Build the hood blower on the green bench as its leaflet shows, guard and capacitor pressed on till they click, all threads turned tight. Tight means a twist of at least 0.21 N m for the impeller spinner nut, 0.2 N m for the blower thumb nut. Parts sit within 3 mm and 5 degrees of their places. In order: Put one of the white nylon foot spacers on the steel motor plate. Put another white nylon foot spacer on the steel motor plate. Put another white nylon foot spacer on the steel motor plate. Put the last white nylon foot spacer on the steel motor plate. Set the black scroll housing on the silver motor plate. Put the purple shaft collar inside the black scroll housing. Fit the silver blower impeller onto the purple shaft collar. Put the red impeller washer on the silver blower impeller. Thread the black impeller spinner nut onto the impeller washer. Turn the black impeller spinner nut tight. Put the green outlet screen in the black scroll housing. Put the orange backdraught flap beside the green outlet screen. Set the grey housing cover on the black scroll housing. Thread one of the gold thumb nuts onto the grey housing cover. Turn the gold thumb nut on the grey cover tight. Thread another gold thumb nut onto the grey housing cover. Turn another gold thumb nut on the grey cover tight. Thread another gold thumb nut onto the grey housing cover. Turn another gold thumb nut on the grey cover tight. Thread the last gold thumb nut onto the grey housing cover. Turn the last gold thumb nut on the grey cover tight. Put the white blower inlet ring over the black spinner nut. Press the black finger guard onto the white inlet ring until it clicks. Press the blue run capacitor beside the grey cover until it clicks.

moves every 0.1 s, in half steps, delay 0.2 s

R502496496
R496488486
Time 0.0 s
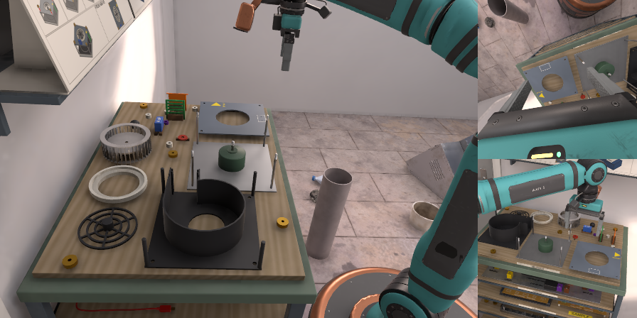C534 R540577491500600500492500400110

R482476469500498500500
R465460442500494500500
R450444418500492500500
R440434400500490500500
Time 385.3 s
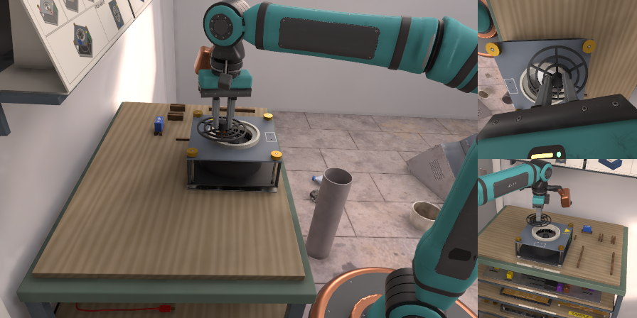C534 R501598435498600499403498477020

R513518520
hold
hold
hold
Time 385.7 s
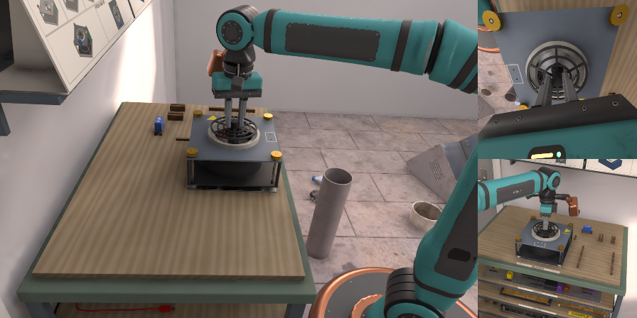C534 R507603445500600500403500478020

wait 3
R501500497
R501504497
R501508497500498500500
R501510497
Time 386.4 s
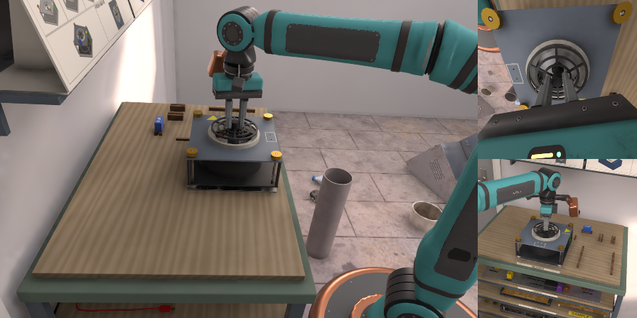C534 R507604445500600500403500477020

R502512499
R502512499
R502510499
R502510499
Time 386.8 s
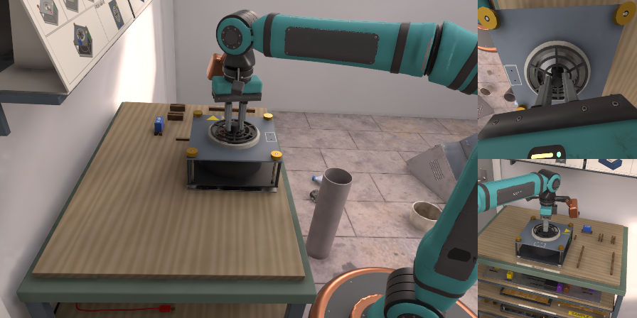C534 R507606444500600500403500477020

hold
R502504499
R502498499
hold
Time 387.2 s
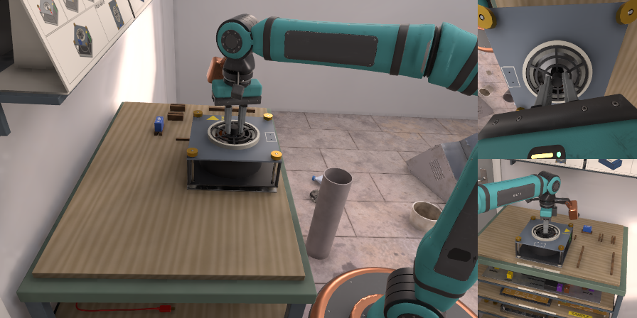C534 R507608444500600500403500477020

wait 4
R502506499
R502514499
R502520499
R502526499
hold
R502526499
hold
hold
R502512499
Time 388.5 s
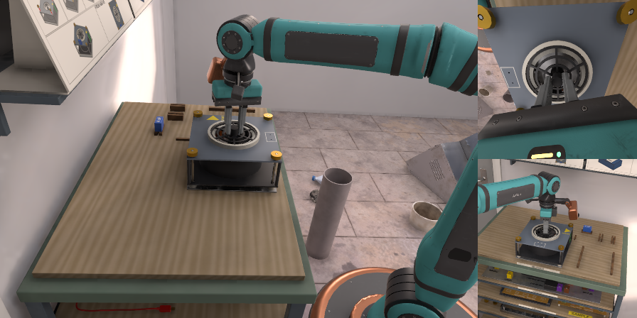C534 R507608444500600500403500477020

R502500499
R502498499
hold
hold
R503498501500500500511
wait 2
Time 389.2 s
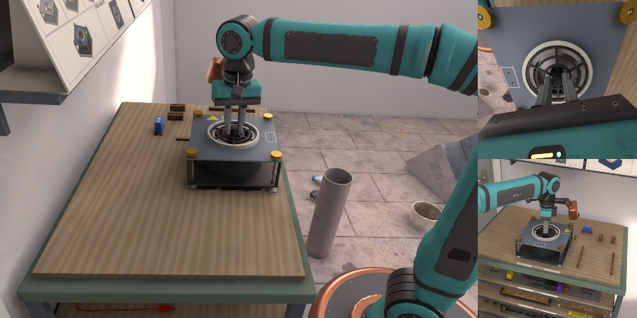C534 R507608444500600500403500477020

hold
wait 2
R503478498
R500460500
R489450505
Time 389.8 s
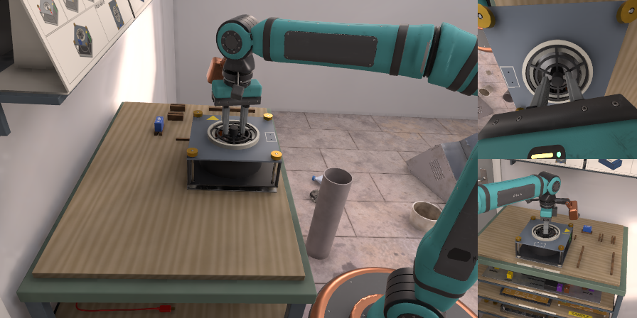C534 R507608445500600500403500477031

R472456516501502502506
R442464532503504505500
R414470548507508510500
R392482561507510515500
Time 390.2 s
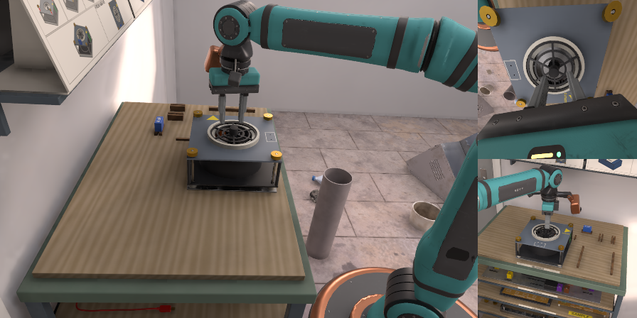C534 R504600446500600500403500477037

R380496568509510518500
R377512572510510520500
R380526573511512521500
R388538577512512518500
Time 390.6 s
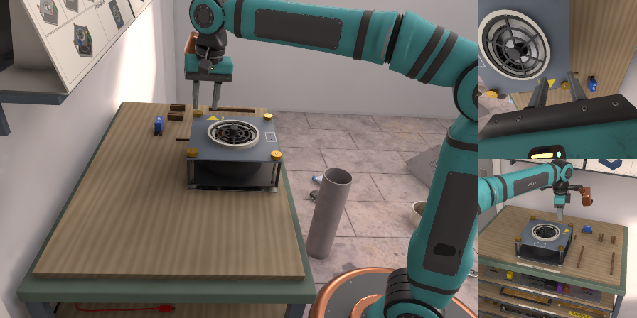C534 R485598457491600505402492482037

R397548583513512516500
R408558586512512511500
R418566584510512505500
R435568568509510499500
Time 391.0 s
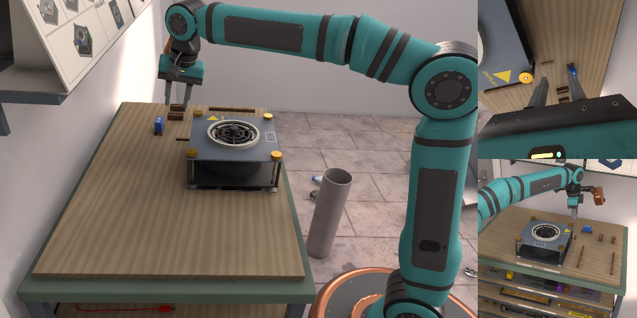C534 R465605471482598513402484489037

R448566553508508495500
R466552532507506493500
R479536519505504492500
R491518508
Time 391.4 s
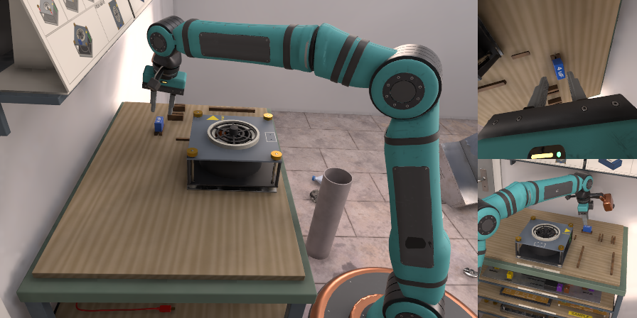C534 R453617483484597518401485494037

hold
hold
hold
R501498497
hold
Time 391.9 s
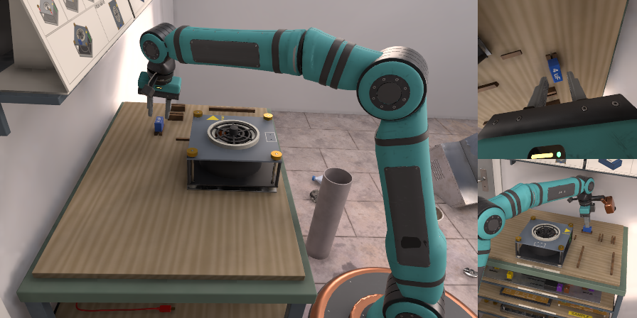C534 R451621485487597520401488495037

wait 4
R502496496
hold
hold
hold
R502516499502500492500
R502532499501502483500
R502540499501502480500
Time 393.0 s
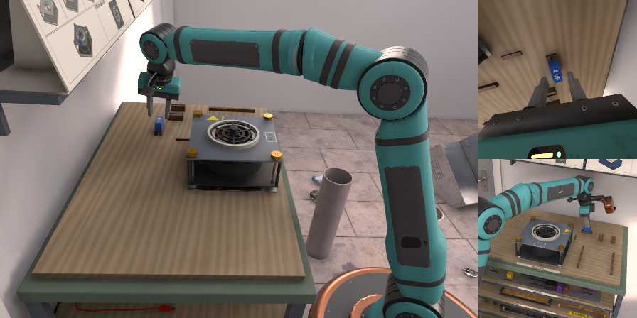C534 R451621485487597520401488495037

R502532499501502483500
R503516498
hold
hold
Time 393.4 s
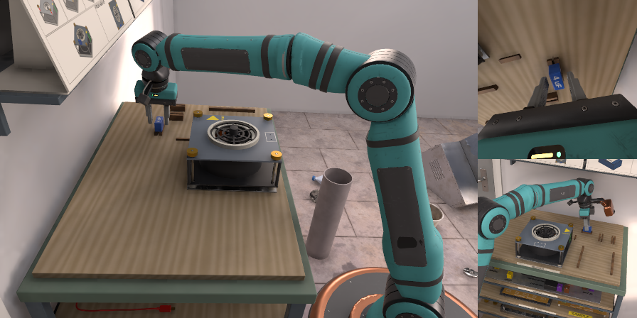C534 R451627485497598521400498496037

R503496498500500500474
hold
hold
hold
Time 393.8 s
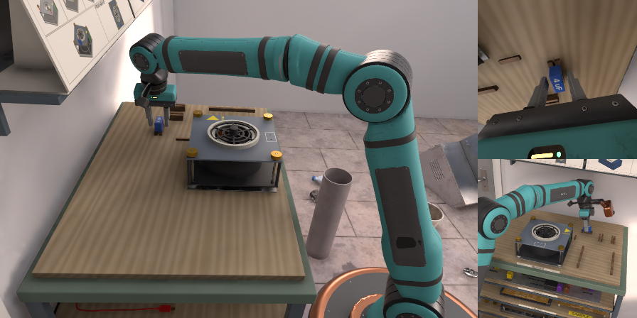C534 R451628485499598521400500496033

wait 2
R505484497
R512468497
R536454496
R565446494
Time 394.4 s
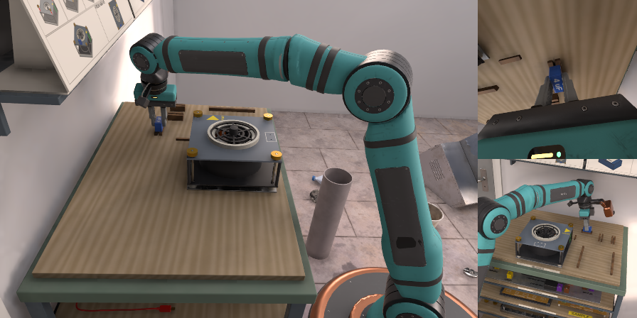C534 R451628485499598521400500496020

R593436492
R613426491
R624422486
R629422479
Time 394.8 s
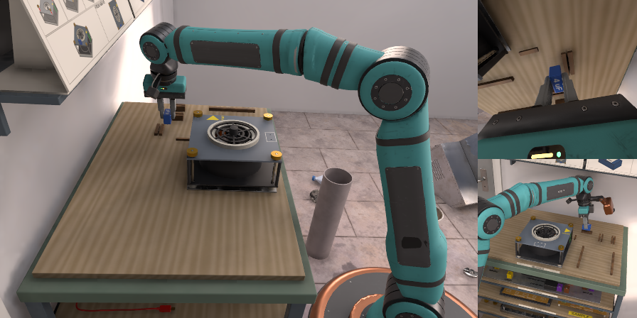C534 R460620484499598521400500496020

R628426465
R625432450501500497500
R621440434
R618450421
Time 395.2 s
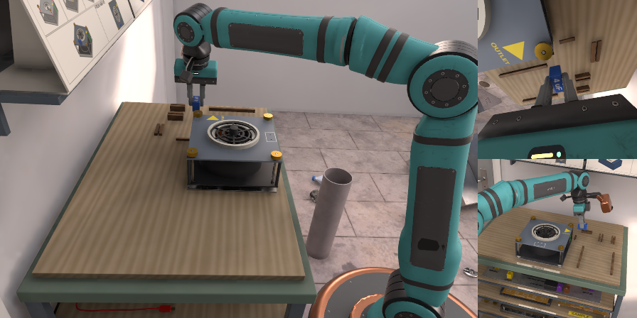C534 R482607481498598521400499496020

R616462411
R615476405
R613490403
R613502406
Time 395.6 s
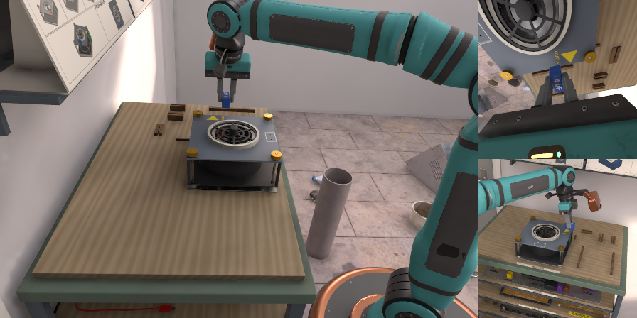C534 R503598468499598521400500496020

R602514418
R585524433
R558528453
R537526469
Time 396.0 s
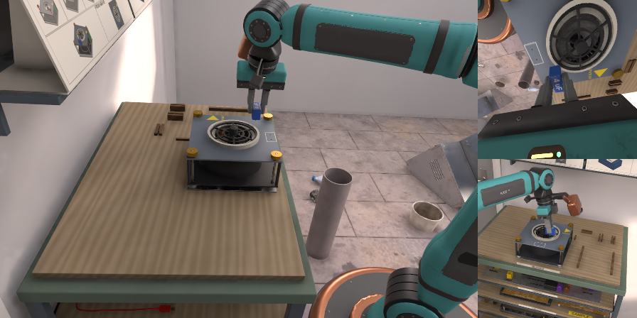C534 R522598452499598521400500496020

R518516484
hold
hold
R502498499
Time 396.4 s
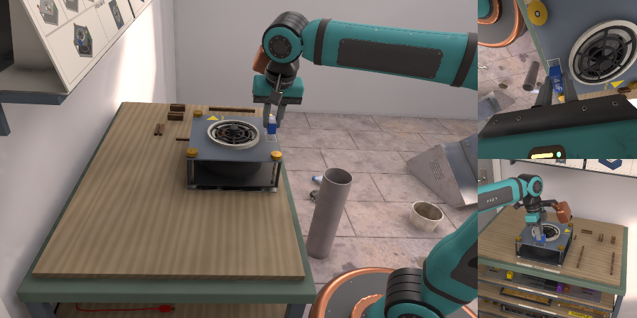C534 R530602446500598521400501496020

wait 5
R503498501
hold
hold
hold
R502500499
R502502499501500502500
R503506501
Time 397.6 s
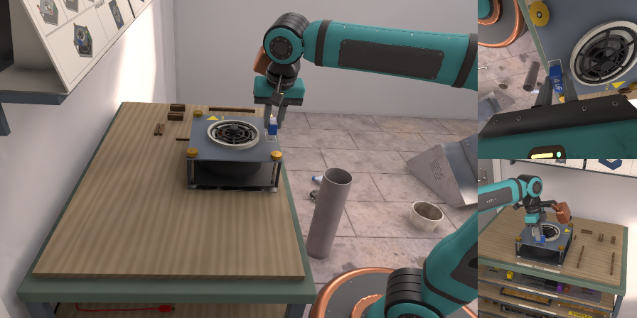C534 R531603445500598521400501496020

R503508501499500503500
R503510501
R502508499
R502508499
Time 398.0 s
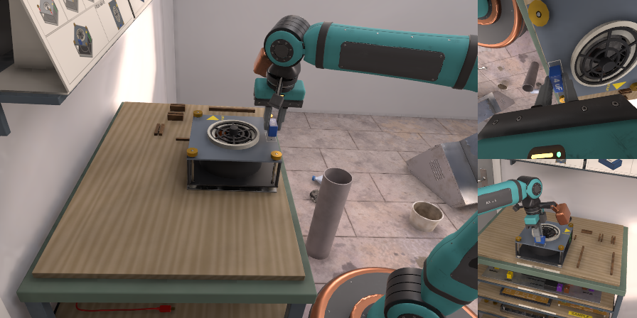C534 R531604446499598521400499496020

R502508499
R502508499
R502508499
R502498499
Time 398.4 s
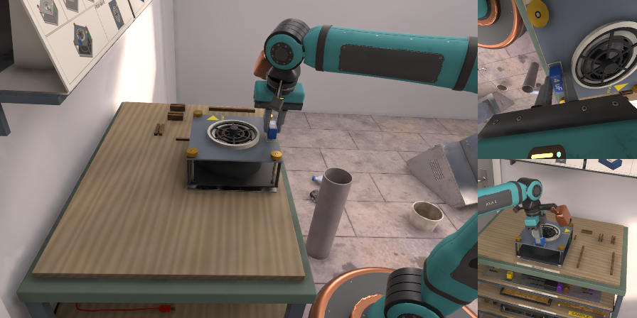C534 R531606446498598521400499496020

hold
hold
hold
hold
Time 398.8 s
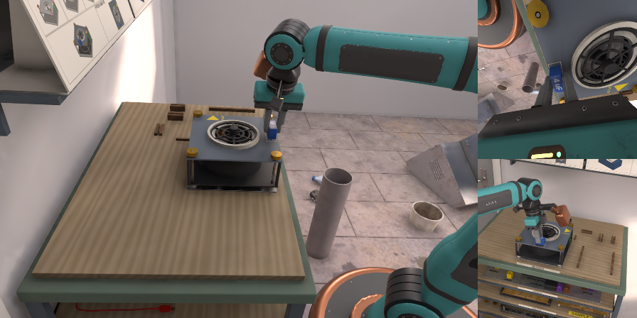C534 R531606446498598521400499496020

hold
R502506499
R502512499
R502518499
R502524499
R503526501
R503526501
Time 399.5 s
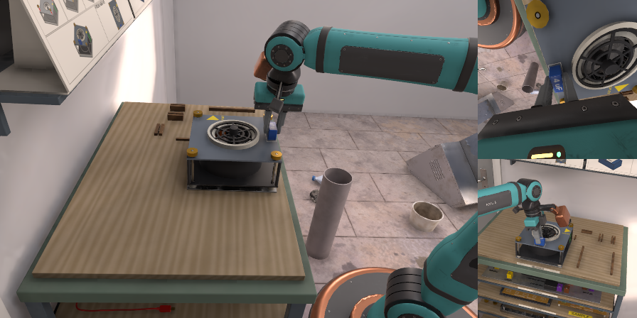C534 R531606445498598521400499496020

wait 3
R503518501
R503508501
R503502501
R503496501
R503494501
hold
hold
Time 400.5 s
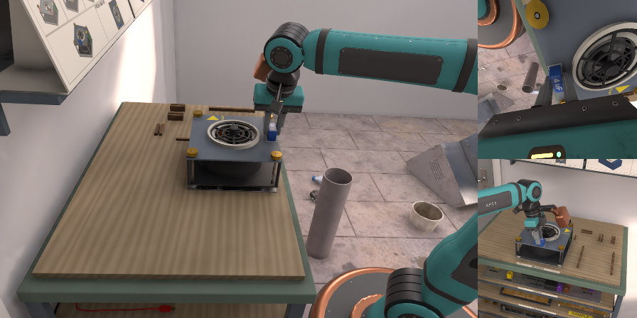C534 R531607445499598521400499496020

R502496499
R502498499500500500510
R502500499500500500509
hold
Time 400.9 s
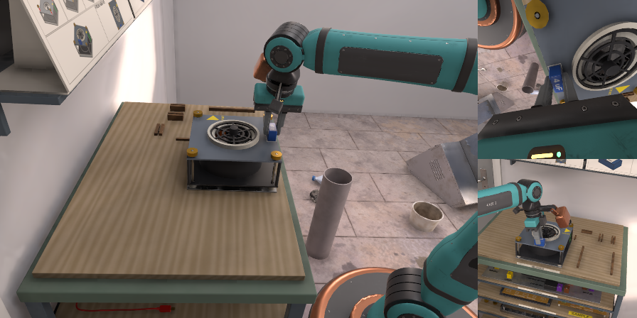C534 R531607445498598520400499496020

hold
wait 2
R502474499
R502448499500498500500
R504420500496486500500
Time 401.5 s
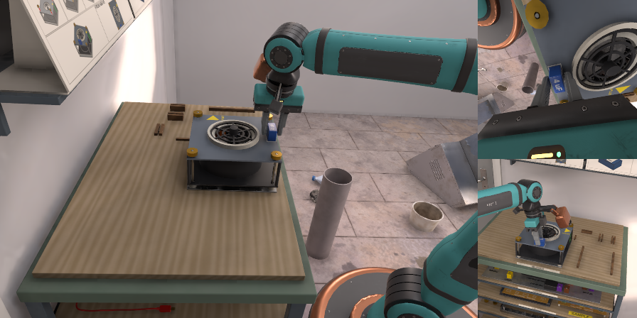C534 R531607445498598520400499496029

R509402499489472498531
R512386500482452495500
R514376500477440494500
R514382500477438491500
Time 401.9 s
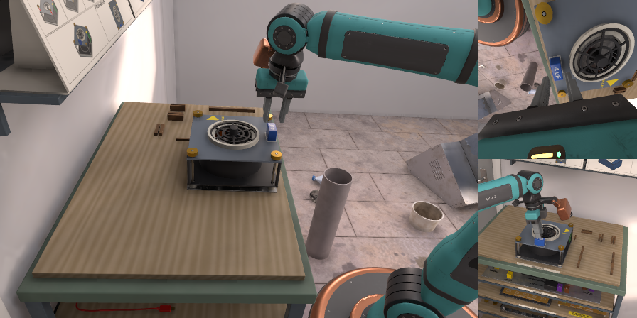C534 R531593445497599516401500485050

R516398499480448491500
R512424500487464494500
R510448501492478495500
R507470500496490498500
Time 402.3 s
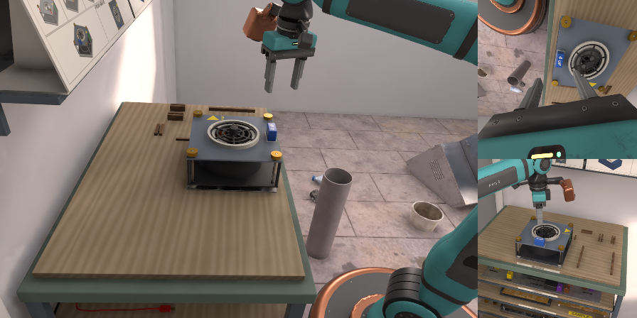C534 R533576445498600504411500455060

hold
hold
hold
hold
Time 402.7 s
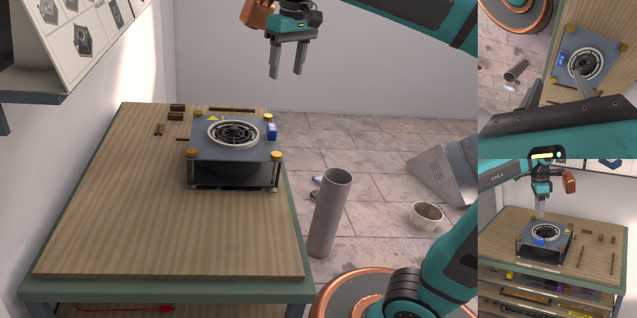C534 R534569446500600500415500447060

hold
hold
hold
hold
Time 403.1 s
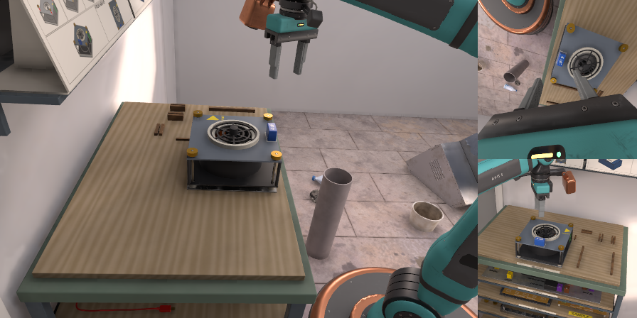C534 R534569446500600500415500447060

hold
hold
hold
hold
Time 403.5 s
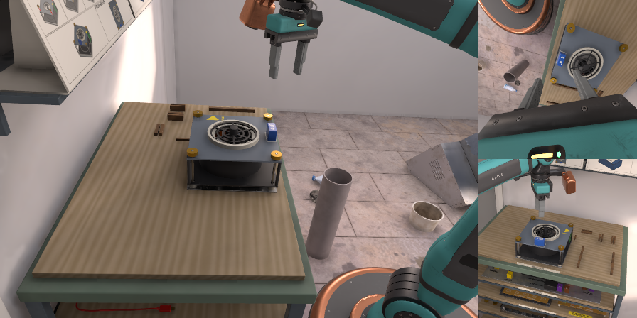C534 R534569446500600500415500447060

done
